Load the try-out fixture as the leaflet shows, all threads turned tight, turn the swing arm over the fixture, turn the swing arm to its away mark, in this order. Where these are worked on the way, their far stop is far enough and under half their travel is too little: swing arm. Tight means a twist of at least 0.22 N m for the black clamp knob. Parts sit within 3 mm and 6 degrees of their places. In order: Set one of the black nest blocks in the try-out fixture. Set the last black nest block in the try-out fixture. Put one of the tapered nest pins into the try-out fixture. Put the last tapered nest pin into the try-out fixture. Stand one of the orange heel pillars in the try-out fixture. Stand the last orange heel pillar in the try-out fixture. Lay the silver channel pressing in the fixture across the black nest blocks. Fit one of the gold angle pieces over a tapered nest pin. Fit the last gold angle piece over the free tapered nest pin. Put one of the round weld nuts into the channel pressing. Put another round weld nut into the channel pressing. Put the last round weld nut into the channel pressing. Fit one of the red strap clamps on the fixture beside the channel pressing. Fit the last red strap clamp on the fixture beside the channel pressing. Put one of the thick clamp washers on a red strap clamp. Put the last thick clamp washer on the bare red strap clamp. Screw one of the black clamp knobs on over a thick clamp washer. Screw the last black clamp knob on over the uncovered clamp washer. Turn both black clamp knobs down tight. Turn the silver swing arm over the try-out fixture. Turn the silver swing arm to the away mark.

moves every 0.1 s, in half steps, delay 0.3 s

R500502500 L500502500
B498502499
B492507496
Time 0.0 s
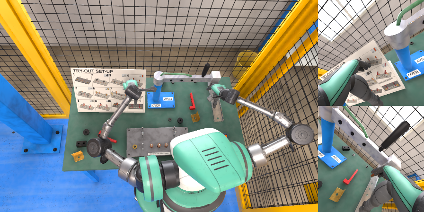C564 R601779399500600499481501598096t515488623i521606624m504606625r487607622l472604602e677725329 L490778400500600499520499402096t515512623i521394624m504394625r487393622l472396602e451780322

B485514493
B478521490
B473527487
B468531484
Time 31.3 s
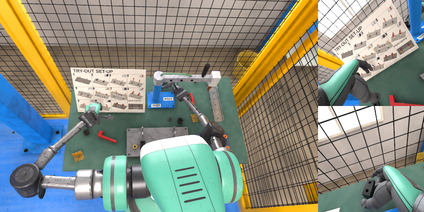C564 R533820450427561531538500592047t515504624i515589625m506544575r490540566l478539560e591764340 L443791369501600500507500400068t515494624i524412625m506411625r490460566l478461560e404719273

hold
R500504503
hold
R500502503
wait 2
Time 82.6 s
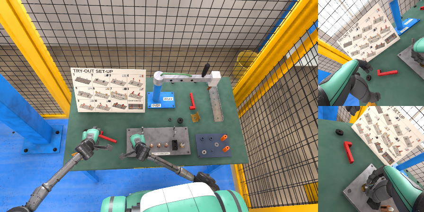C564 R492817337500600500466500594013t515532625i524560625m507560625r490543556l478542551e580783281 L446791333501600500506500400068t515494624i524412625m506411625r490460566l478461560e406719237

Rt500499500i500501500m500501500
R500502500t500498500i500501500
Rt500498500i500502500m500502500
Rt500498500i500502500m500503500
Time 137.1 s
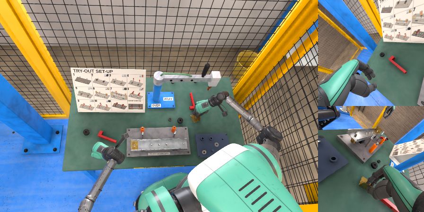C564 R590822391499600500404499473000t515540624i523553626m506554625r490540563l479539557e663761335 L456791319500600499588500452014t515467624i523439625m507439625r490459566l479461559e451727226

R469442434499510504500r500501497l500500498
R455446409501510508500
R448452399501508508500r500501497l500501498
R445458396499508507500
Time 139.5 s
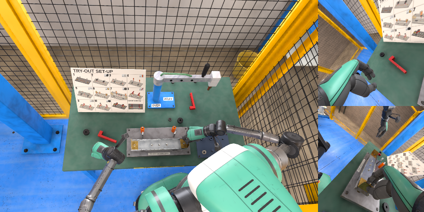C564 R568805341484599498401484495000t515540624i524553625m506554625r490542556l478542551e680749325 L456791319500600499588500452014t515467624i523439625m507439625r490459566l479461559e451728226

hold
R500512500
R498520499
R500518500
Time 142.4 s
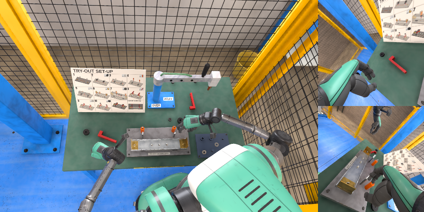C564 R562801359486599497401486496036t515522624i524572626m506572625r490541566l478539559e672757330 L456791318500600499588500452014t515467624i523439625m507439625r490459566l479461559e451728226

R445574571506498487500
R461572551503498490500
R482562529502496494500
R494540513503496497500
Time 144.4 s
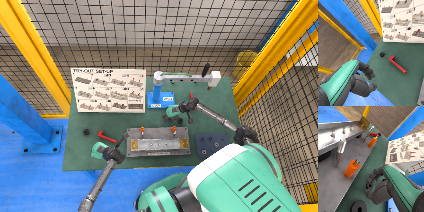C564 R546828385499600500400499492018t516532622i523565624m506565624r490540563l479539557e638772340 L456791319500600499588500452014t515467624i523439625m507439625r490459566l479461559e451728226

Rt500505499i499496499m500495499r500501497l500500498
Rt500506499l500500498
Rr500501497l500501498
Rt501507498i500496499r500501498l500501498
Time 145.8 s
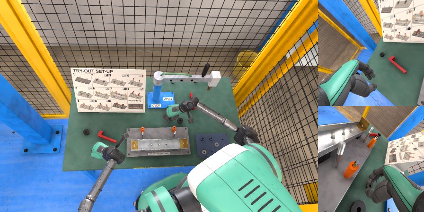C564 R545826384499600500400499492015t515533623i524562624m506564625r490542556l478542551e638772341 L456791319500600499588500452014t515467624i523439625m507439625r490459566l479461559e451728226

R431450413500500497500
R428456408498496499500t501508498m500495498r499501500
R432462403
R440466397499498502500
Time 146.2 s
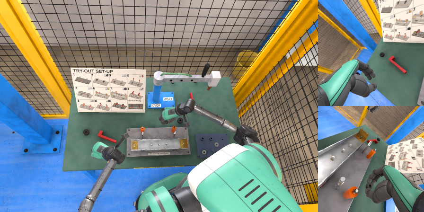C564 R535814370501600500400501494015t515533623i524562624m506564625r490542556l478542551e636772341 L456791319500600499588500452014t515467624i523439625m507439625r490459566l479461559e451728226

R447474397499498504500
R456486405
R470506432
R483524463
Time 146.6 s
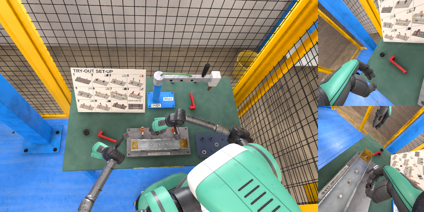C564 R524807350501600500400501492015t516533623i524562625m506563625r490543556l478542551e630775340 L456791319500600499588500452014t515467624i523439625m507439625r490459566l479461559e451728226

R491524485
hold
R500504500
hold
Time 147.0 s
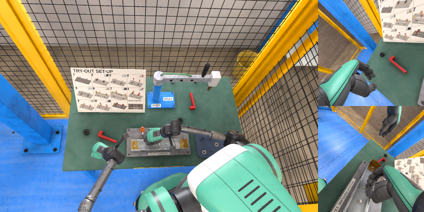C564 R518809338500600500400500492015t516533623i524562625m506563625r490543556l478542551e625778336 L456791318500600499588500452014t515467624i523439625m507439625r490459566l479461559e451728226

hold
R501508498503500500500
R501512498
R500512500
R500512500
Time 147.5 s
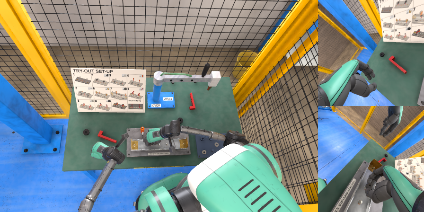C564 R518809338500600500400500492015t516533623i524562625m506563625r490543556l478542551e625779336 L456791319500600499588500452014t515467624i523439625m507439625r490459566l479461559e451728226

R500512500
R500512500
R500508500
R500504500
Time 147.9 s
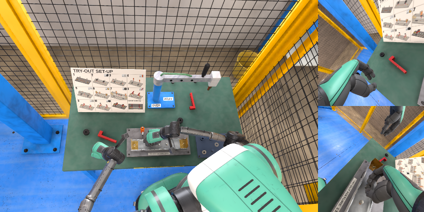C564 R518812338500600501400500492015t516533623i524562625m506563625r490543556l478542551e625779335 L456791319500600499588500452014t515467624i523439625m507439625r490459566l479461559e451728226

hold
hold
R500508500
R500512500
R500512500
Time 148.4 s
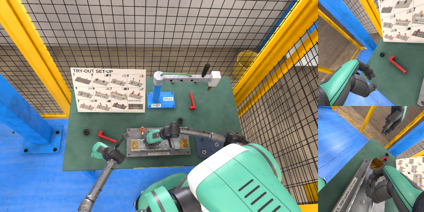C564 R518813338500600501400500492015t516533623i524562625m506563625r490543556l478542551e625779335 L456791319500600499588500452014t515467624i523439625m507439625r490459566l479461559e451728226

R500510500t501506498i499497500m500496499
R500508500t500502500i500499500m500499500
Rt500499500i500501500m500501500
Rt500499500i500502500m500502500
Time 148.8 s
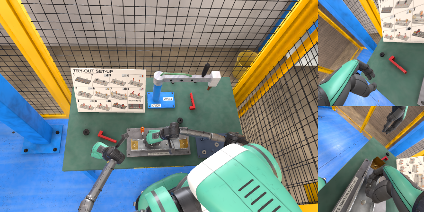C564 R518815338500600501400500492015t516533623i524562625m506563625r490543556l478542551e625780334 L456791319500600499588500452014t515467624i523439625m507439625r490459566l479461559e451728226

Rt500498500i500502500m500502500
Rt500499500
hold
Rt500499500m500501500
Ri500502500
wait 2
R500470500t500497500i500503500m500503500
R500434500t500496500i500504500
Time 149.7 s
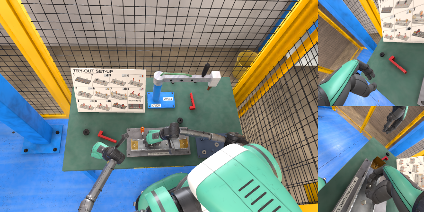C564 R518815338500600501400500492019t516531623i524565624m506566625r490543556l478542551e625780334 L456791319500600499588500452014t515467624i523439625m507439625r490459566l479461559e451728226

R500416500i500501500r500499502l500499502
R500422500t500497501i500501501r500497504l501498503
R500452500r500498507l501498506
Rt499498501l500499503
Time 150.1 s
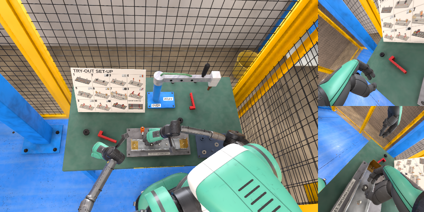C564 R518806338500600501400500492025t516528623i524568625m506568625r490543556l478542551e624778336 L456791319500600499588500452014t515467624i523439625m507439625r490459566l479461559e451728226

Rr500500504l500500502
Rl500500502
Ri500501500r500500502
Rt500496501i500506501m499497498
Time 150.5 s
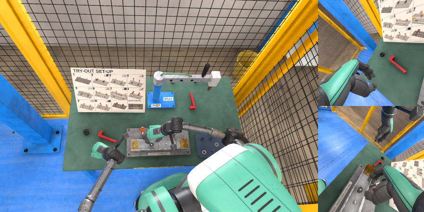C564 R518797338500600501400500492028t515525624i524568625m506569625r490541563l478540556e622776339 L456791319500600499588500452014t515467624i523439625m507439625r490459566l479461559e451728226

Rt500485502i498518502m499484487
Rt500473500i494528500m499478470
Rt501471498i495526498m500480460r500500501l501500501
Rt500477496i494519496m501492468
Rm501499482
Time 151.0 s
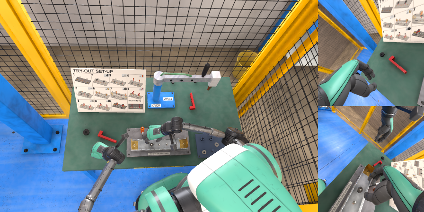C564 R518797338500600501400500492039t515516626i523581627m506558616r490541565l478540558e622776339 L456791319500600499588500452014t515467624i523439625m507439625r490459566l479461559e451728226

Rt500494499m501499491
Rm500499495
hold
hold
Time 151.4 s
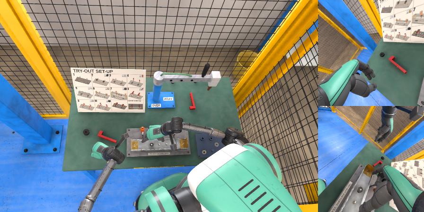C564 R518797338500600501400500492071t515489623i516605624m506545578r490541566l479540559e622776339 L456791319500600499588500452014t515467624i523439625m507439625r490459566l479461559e451728226

hold
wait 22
R527506553489516507500t500509502i500489502
R551510606478530511500t500515502i500483502
R563514626473534514500t500515501i500484501
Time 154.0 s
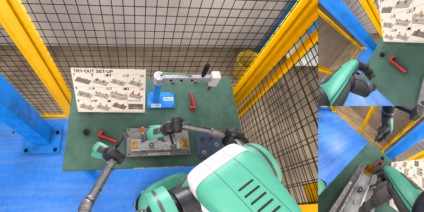C564 R518797338500600501400500492072t515488623i516605624m506543574r490541566l479540559e622776339 L456791319500600499588500452014t515467624i523439625m507439625r490459566l479461559e451728226

R561514625475536515500t500510500i500488500
R558514625477538515500t500508499i500488500
R554512624480542515500t499511500i499488500
R550514623484548513500t500511500i500489500
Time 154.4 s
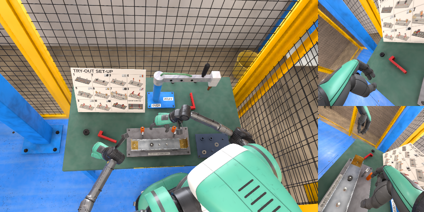C564 R527799358490599486401492513048t515503625i516588625m506543574r490541566l479540559e632775339 L456791319500600499588500452014t515467624i523439625m507439625r490459566l479461559e451728226

R544514621488552511500t500511500i500495500
R537516610492552509500t500499500
R531518598496550505500t500502499i500494499m500500499r500500499
R527520584499548502500i500499500m500500501r500499500
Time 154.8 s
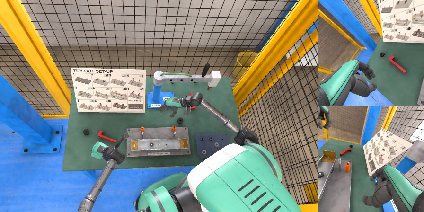C564 R538801389471593477415486551028t515516625i515574625m506543574r490541566l479540559e640774338 L456791318500600499588500452014t515467624i523439625m507439625r490459566l479461559e451728226

R525522577502548501500t500505500m500500501
R530530581503550503500t500500501i500501500
R536536583505550504500t500504500i500495499m500500499r500500499
R538538583505548504500t500502500i499500500m500501500r500501500
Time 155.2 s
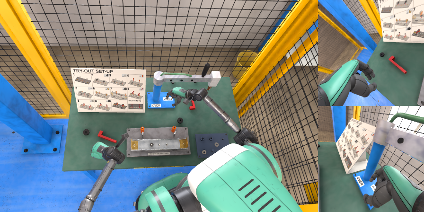C564 R543804407463592485436486575025t515517624i516571625m506543574r490540566l479540559e639774338 L456791319500600499588500452014t515467624i523439625m507439625r490459566l479461559e451728226

R538540583507548503500t500504499i500498500
R538540583507548503500t500501500i500502500m500500501
R537540582506548505500i500501500
R530536574505544507500
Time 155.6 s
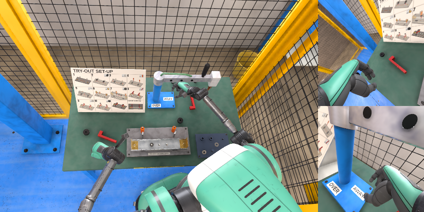C564 R551811426457590501468483593022t515520624i515571625m506544574r490540566l479540559e635776337 L456791319500600499588500452014t515467624i523439625m507439625r490459566l479461559e451728226

R524532566505540507500
R517526565503542513500
R505522561496544520500
R480508540490542531500
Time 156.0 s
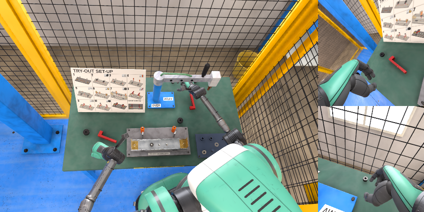C564 R558818445455588519501480598022t515521624i515572625m506543575r490540566l479540559e625777337 L456791319500600499588500452014t515467624i523439625m507439625r490459566l479461559e451728226

R459496518488536537500
R458496504490524531500
R468502498492512519500
R483504496495506509500
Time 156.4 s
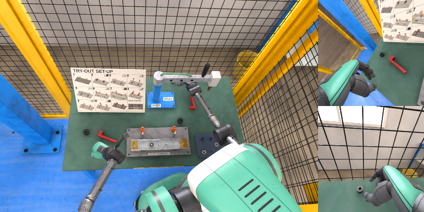C564 R557821456447580529534489593022t515521624i515572625m506543575r490540566l479540559e610772342 L456791319500600499588500452014t515467624i523439625m507439625r490459566l479461559e451728226

R493502499499502504500
hold
hold
hold
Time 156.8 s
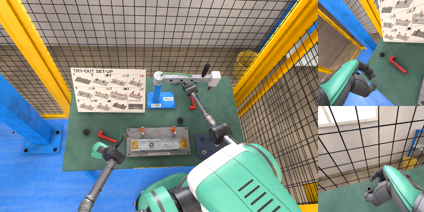C564 R552820456439573530543500590022t515521624i515572625m506543575r490540566l479540559e604770342 L456791319500600499588500452014t515467624i523439625m507439625r490459566l479461559e451728226

hold
R499520504
R498536506t500502500i500499500
R497534503t500504500i500497500m500500499r500500499
R499524502t500501500i500499500r500499500
R499514502t500503500i500497500r500500499
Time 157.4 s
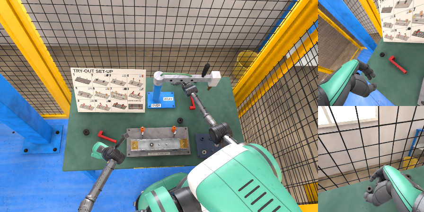C564 R551823456439573530543499590022t515521624i515572625m506543575r490540566l479540559e603767345 L456791318500600499588500452014t515467624i523439625m507439625r490459566l479461559e451728226

Rt500499500i499500500m500500501r500500501
Rt499499500m500500501
Rt499501500i500498500
Rt499507500i500492500
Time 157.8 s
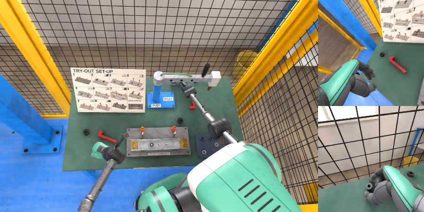C564 R551826457439573530543499590017t516524624i515570625m506543574r490540566l479540559e601763347 L456791319500600499588500452014t515467624i523439625m507439625r490459566l479461559e451728226

hold
Rt499505499i500495499m500500499r500500499
Rt500509498i501491498m500500497r500500497l500500498
Rt500511497i502489497
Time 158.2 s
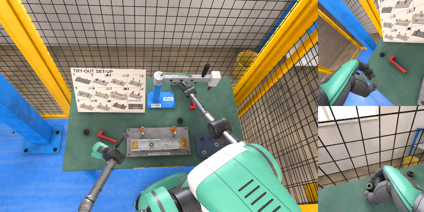C564 R551826457439573530543499590013t516527624i515566626m506543574r490540567l479540559e601763347 L456791318500600499588500452014t515467624i523439625m507439625r490459566l479461559e451728226

Rt500511497i501490497m500500497r500500497l501500497
Rt500511497m500500497r500500497
Rt500511497m500500497r500500497l501501498
Rm500500497r500500497l500500498
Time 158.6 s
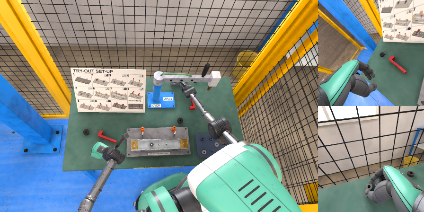C564 R551827457439573530543499590008t516530624i516562625m506543571r490540564l479540557e601764347 L456791318500600499588500452014t515467624i523439625m507439625r490459566l479461559e451728226

Rm500500497r500500497l500500498
R502504501
R502498501m500500497r500501497l500501498
R502492501
R498484496504496501500t500509498i501492498m500500497l500501498
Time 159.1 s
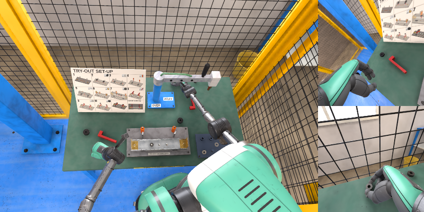C564 R551827457439573530543499590008t516530624i515562625m506544568r490540560l479540554e601764347 L456791318500600499588500452014t515467624i523439625m507439625r490459566l479461559e451728226

R494480485509490502500t500505499i500495499m500501498r500501499
R488482464514480501500i501496499m500501500r500502500
R483484445520470504500l500500501
R480484432522464505500t501506499i501494499m500500502
